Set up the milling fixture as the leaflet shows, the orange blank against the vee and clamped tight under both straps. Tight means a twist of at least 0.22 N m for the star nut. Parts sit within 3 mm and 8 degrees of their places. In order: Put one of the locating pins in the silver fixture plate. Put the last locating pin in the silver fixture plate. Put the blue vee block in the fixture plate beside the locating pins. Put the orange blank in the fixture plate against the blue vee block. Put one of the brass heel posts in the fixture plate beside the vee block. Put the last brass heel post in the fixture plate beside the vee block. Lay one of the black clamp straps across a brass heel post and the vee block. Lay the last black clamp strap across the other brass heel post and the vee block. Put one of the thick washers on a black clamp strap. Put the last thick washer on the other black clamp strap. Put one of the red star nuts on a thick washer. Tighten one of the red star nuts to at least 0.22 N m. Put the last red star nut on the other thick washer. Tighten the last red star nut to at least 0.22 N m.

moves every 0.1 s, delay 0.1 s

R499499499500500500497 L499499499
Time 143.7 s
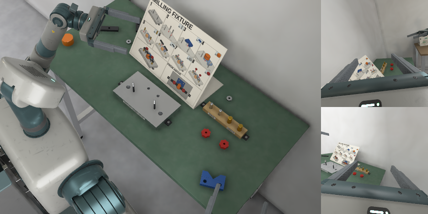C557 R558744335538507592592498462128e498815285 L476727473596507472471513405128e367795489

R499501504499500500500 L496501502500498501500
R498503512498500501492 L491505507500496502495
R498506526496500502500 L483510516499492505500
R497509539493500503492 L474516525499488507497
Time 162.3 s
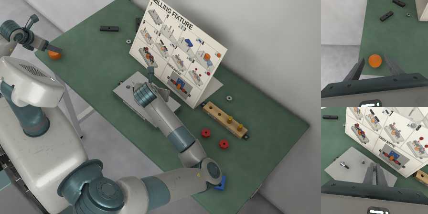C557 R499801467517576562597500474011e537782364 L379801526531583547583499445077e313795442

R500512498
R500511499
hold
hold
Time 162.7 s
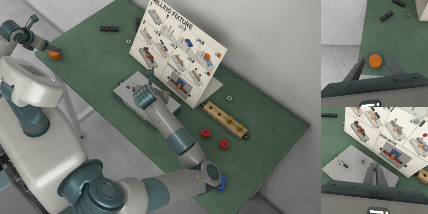C557 R499804467517576562597500474011e536784363 L379801526531583547584499445077e313795442

R500500498
hold
hold
R500500499500500500512
hold
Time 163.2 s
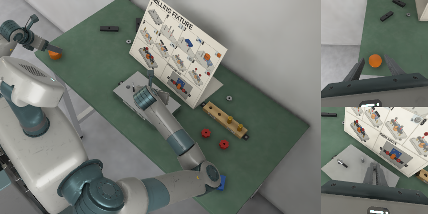C557 R499805467517576563597500474011e536784362 L379801526531583547583499445077e313795442

hold
hold
R499494498
R499486496
R499474494
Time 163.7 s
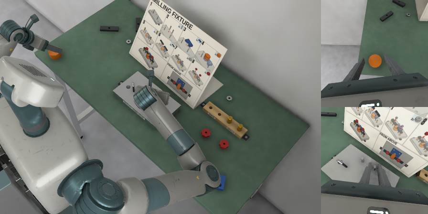C557 R499804467517576563597500474023e536784363 L379801526531583547583499445077e313795442

R499462491
R500453486499500500500e517467512
R505449478498500501500e527453508
R513456466495500501513e534448497
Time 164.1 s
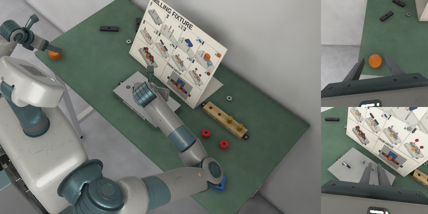C557 R499793464517576563597500474023e541775366 L379801526531583547583499445077e313795442

R522468454491500502500e536453483
R529479444489500503519e536460468
R533487439487500504500e535465458
R535492436486500504508e534467450
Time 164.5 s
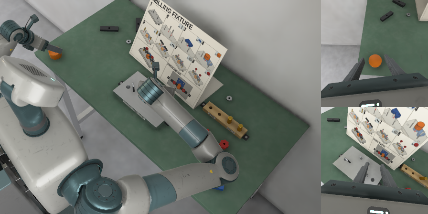C557 R505782450515581556597500474045e552762358 L379801526531583547583499445077e313795442

R536495435486499504500e530469445
R536497435486500504507e527469442
R536500434486500504500e522475439
R536502434485500504504e517478440
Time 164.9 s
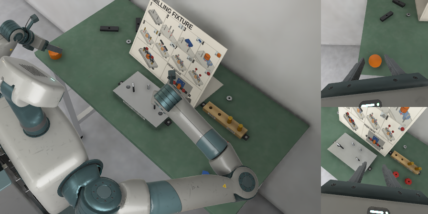C557 R517781430512589543597500474060e561752339 L379801526531583547583499445077e313795442

R536505434485500504500
R536508435485500504500
R536510435486500504500
R535513436486500503529
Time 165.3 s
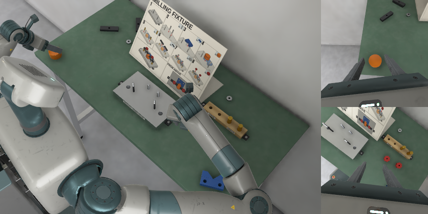C557 R528783409508595529597500474064e564747319 L379801526531583547583499445077e313795442

R535515436486500503500
R535517436486500503511
R535517436486500503500
R533519440487500503506
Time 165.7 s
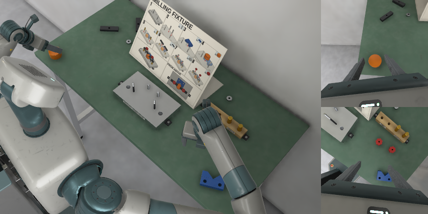C557 R539788389504599514597500475103e563745300 L379801526531583547583499445077e313795442

R529524446488500503500
R522530458491500502500
R514536473
R507536486497500500500
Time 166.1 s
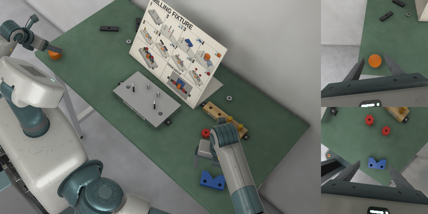C557 R548796372500600502597500475109e560746288 L379801526531583547583499445077e313795442

R502531494
R500521498
R499512499500500500500
hold
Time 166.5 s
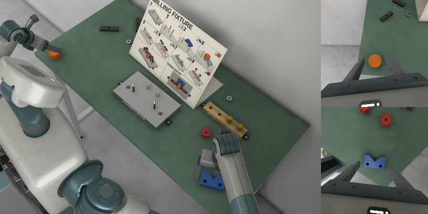C557 R549806370500600500597500475109e558749286 L379801526531583547583500445077e313795442

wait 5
R499499500
hold
hold
R499507500
R498515501
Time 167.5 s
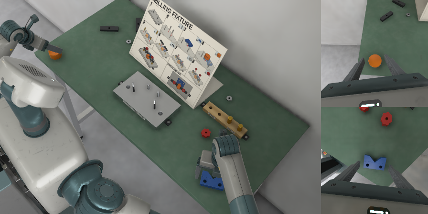C557 R549806371500600500597500475109e558749287 L379801526531583547583500445077e313795442

R498520500e498507501
R499520500e499504501
R500513499e499503500
R500507499
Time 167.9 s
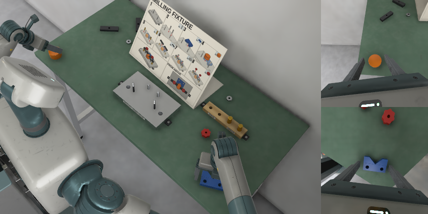C557 R549813371500600500597500475109e558751287 L379801526531583547583499445077e313795442

hold
R499500499500500500460
R499499499500500500460
R499499499500500500460
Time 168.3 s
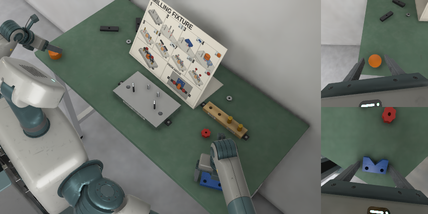C557 R549814371500600500597500475093e558752286 L379801526531583547583500445077e313795442

R500499500500500500490
R500499499500500500490
R500499499500500500490
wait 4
R499490500
R499480500
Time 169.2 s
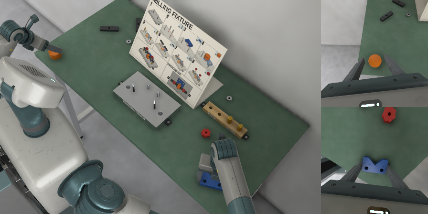C557 R549814371500600500597500475088e558751286 L379801526531583547583500445077e313795442

R499464500
R499453501500499500500
R495445506500495500500
R490443515500488500500e514472524
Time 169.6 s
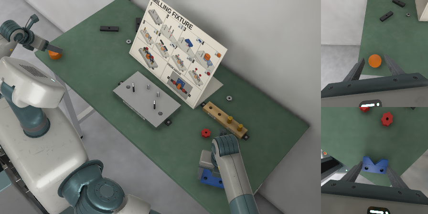C557 R549803371500600500597500475088e560747288 L380801526531583547584500445077e313795442

R482451529500477500500e517469540
R474461542500467500500e518465554
R468471552499459500500e517467565
R464477557500455500500e512469573
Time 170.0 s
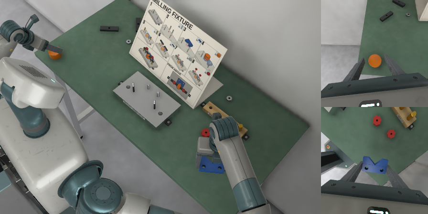C557 R543788381500600500600500501088e565736303 L379801526531583547584500445077e313795443

R463481559500453500500e507477576
R462484560501452500500e502476576
R462486560501451500500e497476576
R462488561501451500500e493481574
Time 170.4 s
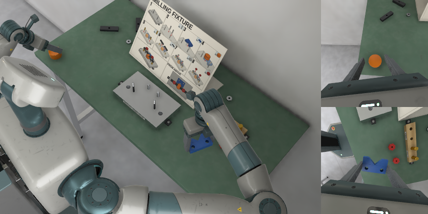C557 R532782400500600500586500551088e567728328 L379801526531583547584500445077e313796442

R462490561501451500500e488487575 Le503501501
R462493561501452500500e483494574
R462496561501452500500e479497572
R462498561501452500500e475500570
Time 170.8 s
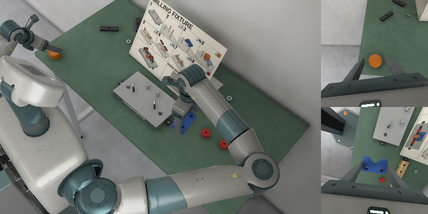C557 R520780420500600499547500588088e563725352 L379802526531583547584499445077e314796442

R462501561501451500500e472500567
R462504561501451500500e469501564
R462506561501451500500
R462507560501452500500
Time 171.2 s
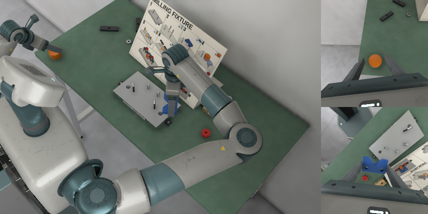C557 R508780441500600499494501600088e553725373 L379801526531583547584499445077e314796442

R462507560501452500500
R464509558501454500500
R469516550502461500500
R477524538502470500500
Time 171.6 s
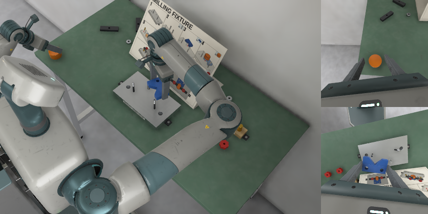C557 R496783460500600499444501583088e540725391 L379801526531583547584500445077e314796442

R487529522501482500500
R494530510501491500500
R499527502
R500523499501499500500
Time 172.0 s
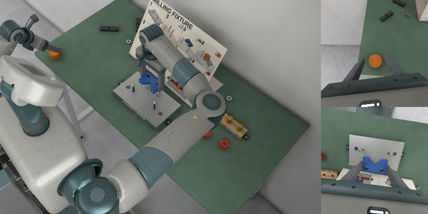C557 R492793468500600500428500569088e536730396 L379801526531583547584499445077e314796442

R499515498
R500507498
hold
hold
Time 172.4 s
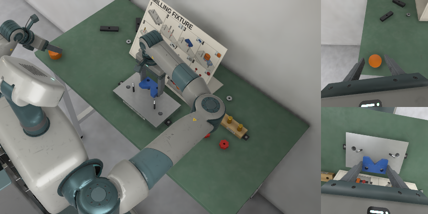C557 R492798468500600500428500569088e536733395 L379801526531583547583499445077e314796442

hold
hold
hold
R500498498
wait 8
R500501498
R501502498
R501504498
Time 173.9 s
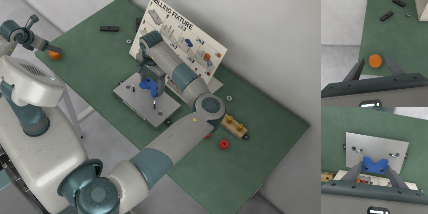C557 R492798468500600500428500569088e536733395 L379801526531583547583499445077e314796442

R501504499
R500504499
R500504499
R499508498
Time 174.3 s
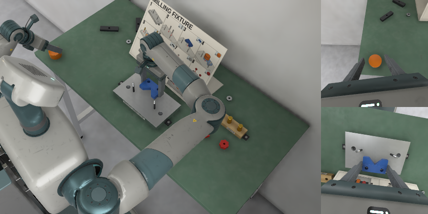C557 R492800468500600500428500569088e536734395 L379801526531583547583499445077e314796442

R499514498
R500518498
R500519499
R500513499
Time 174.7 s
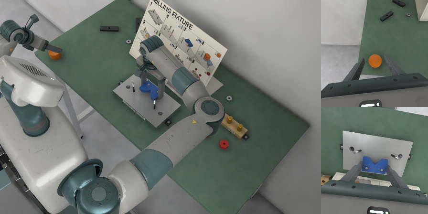C557 R492805468500600500428500569088e536737395 L379801526531583547583499445077e314796442

hold
hold
hold
R500500499501500500511 L501504499
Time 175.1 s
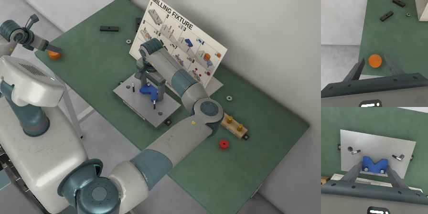C557 R492807468500600500428500569088e535738395 L379801526531583547583499445077e314796442

L501510500500499501500
L502516501
R500498498 L502518502
R500490498 L502517502501500500500
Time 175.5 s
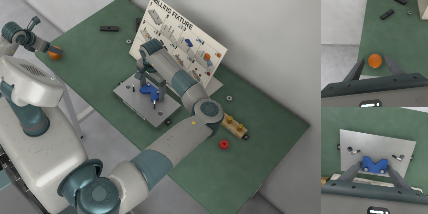C557 R492808468500600501428500569099e536738394 L380806526530583547584500446077e315797441

R500480498 L502514502
R504465497500504501500
R508457493500510503493
R519461488499523506500 L500500499
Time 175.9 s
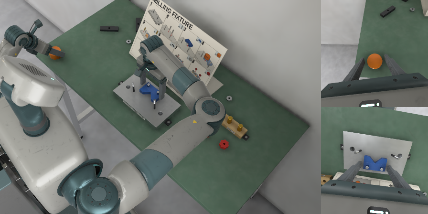C557 R493799468499600501430499572092e537734394 L380809527531583547584500445077e316799439

R528472482499534509495 L500499499500500500460
R535483479499542512500 L500499499500500500460
R538489477499546513495 L500499499500500500460
R539491477499547513500 L500499498500500500490
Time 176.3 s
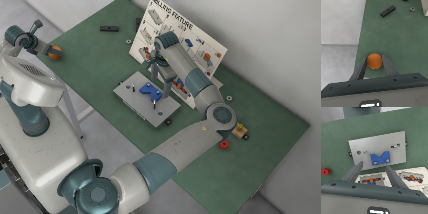C557 R503792462488599503465493594082e546733383 L381810527531583547584500445055e316799439

R539492478499548513495 L500499498500500500490
R540492478500548512500 L500499498500500500490
R541492479501548512497
R542494479502548511500
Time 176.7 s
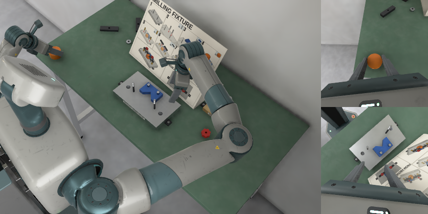C557 R515789455479597512519492598074e556736367 L381810527531583547584500445055e316799438

R542494480504548511500
R543495480506547510500
R544497480507547509496
R545497481509547508500
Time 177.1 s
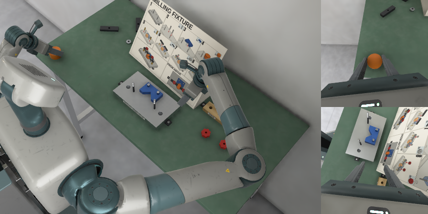C557 R529788449478593529567493574070e562740348 L381810527531583547584500445055e316799438

R546499481510548507484
R547499481511548506500
R548500480512548505495
R549500479513547504500
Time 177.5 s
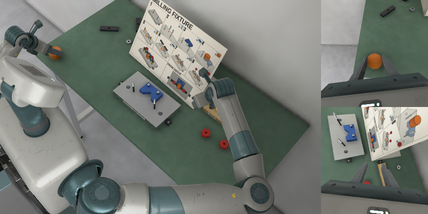C557 R544788443493588547596493528049e565745329 L381810527531583547584500445055e316799438

R549501479513547503494
R549501478513547502500
R549502478513547502497
R544508481511542502500
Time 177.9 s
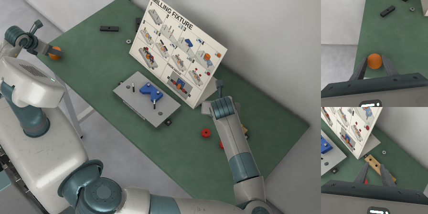C557 R560789436518580557597495475040e564750316 L381810527531583547584500445055e316799438

R537515486509534501500
R526521494506522501500
R515521499
R506515501
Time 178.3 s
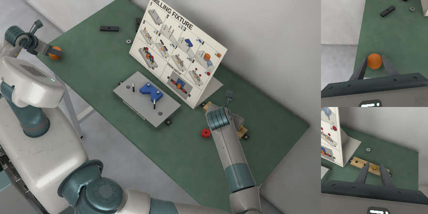C557 R570794433534576555585500447040e561757314 L381810527531583547584500445055e316799439

hold
R499502499500500499500
hold
R500499499
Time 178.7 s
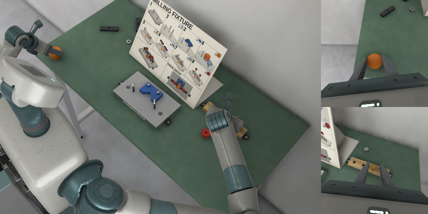C557 R571796434535576555584500446040e561758314 L381810527531583547584500445055e316799439

hold
hold
L499490499
L499480499
L499465500
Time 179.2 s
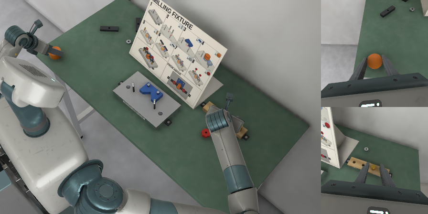C557 R571796434535576555585500447040e561758314 L380808527531583547584500445055e315798440

L500453499
L502445498500501500500e481463539
L507441496500503500500e472448542
L519444496500507501500e473439547
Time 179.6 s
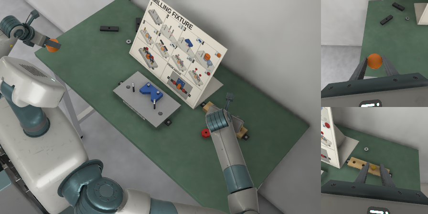C557 R571796434535576555585500447040e561758314 L381792527531583547583500445055e310789451

R499499499 L534449497500512500500e486445552
L551459495500517500500e500454555
L562469492500521500500e509459555
L568475487500522500500e513460554
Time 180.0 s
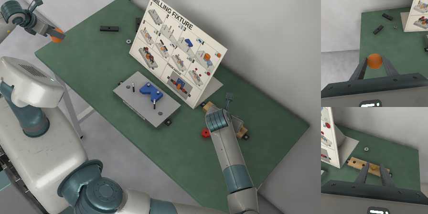C557 R571796434535576555585500447040e561758314 L395778526537583542574501432055e308772468

L569478484500522499500e515457552
L569480480500521499500
L569482478500520499500
L570486475500520499500
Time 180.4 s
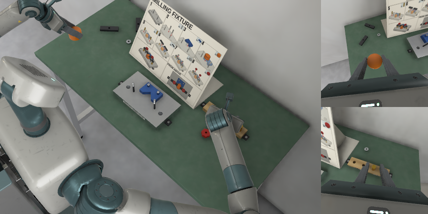C557 R571796434535576555585500447040e561759314 L417772520545583532556501417055e313757485

L569489472500519499500
L565492471500517499500
L560494470500516498500
L556497469500515498500
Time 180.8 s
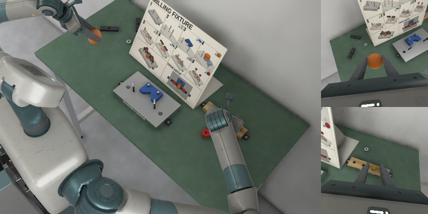C557 R571796434535576555585500447040e561759314 L438769512550583523539501408055e321730499

L553500467500515498500
L553502463500515499500
L555505459499516499500e570414519
L557508454499517499500e579433519
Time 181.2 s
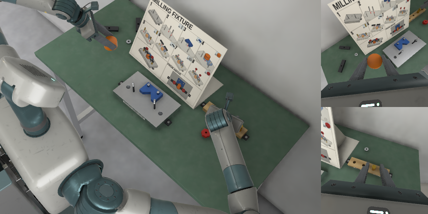C557 R571796434535576555585500447040e561759314 L455770501554583515524501403055e337696506

L557510450499517499500e582452518
L554512446499518499500
L550512443499518499500
L545513439499518499500
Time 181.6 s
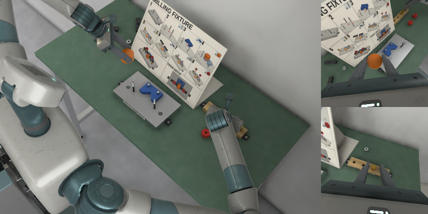C557 R571797434535576555584500447040e561758314 L473774486555583504506501400055e363682510

L537512436500518499500
L528514436500516498500
L519519442500514498500
L512525454499511498500
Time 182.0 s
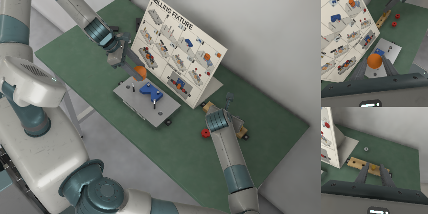C557 R571796434535576555585500447040e561758314 L483779466555583494488501401055e385681513

L507530470499508499500
L504532485
L502531494
L500529498e511526507
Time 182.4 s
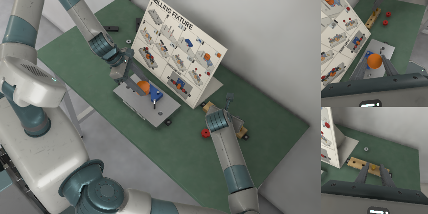C557 R571796434535576555585500447040e561758314 L485789459555583490481500402055e394691515

L499525499e513516503
L499520499e514507500
L499512499e511501499
hold
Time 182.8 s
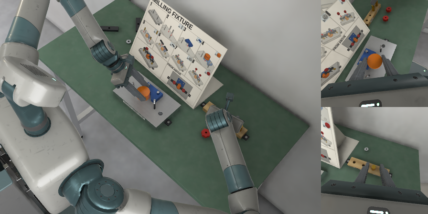C557 R571797434535576555585500447040e561758314 L485796458555583490481500402055e398695516

L499501499
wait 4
L499499500
L499500500
hold
hold
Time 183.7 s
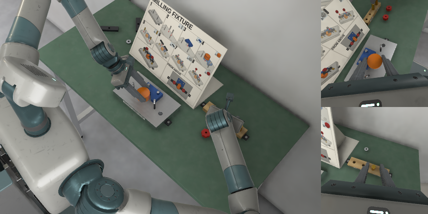C557 R571796434535576555585500447040e561758314 L485797459555583490481500402055e398695516

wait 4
L500500499
L500502498e506498499
L500503498e508498498
L500504499e508497498
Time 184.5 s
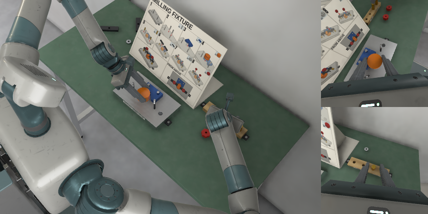C557 R571796434535576555585500447040e561758314 L485798458555583490481500402055e399695516

L500504499e507498499
L499504500e506498499
L498506499e508498498
L498508499e510497498
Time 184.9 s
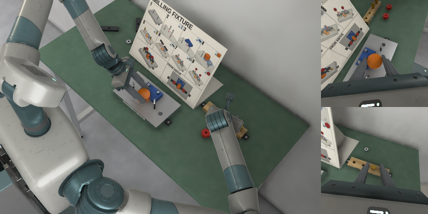C557 R571796434535576555585500447040e561758314 L486800458555583490481500402055e401694516

L499510499e513497497
L500510500e514497497
L501507501e510497498
L502505502e508497498
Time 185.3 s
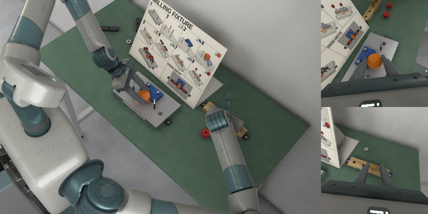C557 R571796434535576555585500447040e561758314 L486802459556582490481501402055e404693515

Le506499499
hold
hold
hold
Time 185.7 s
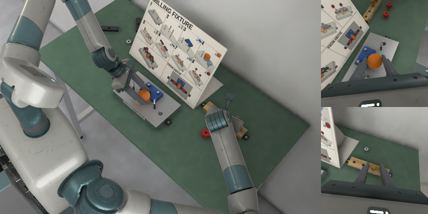C557 R571796433535576555585500447040e561758314 L486802459556583490481501402055e405692514

hold
L502499502
L502494502
L501490502e494495499
L500486500e491495500
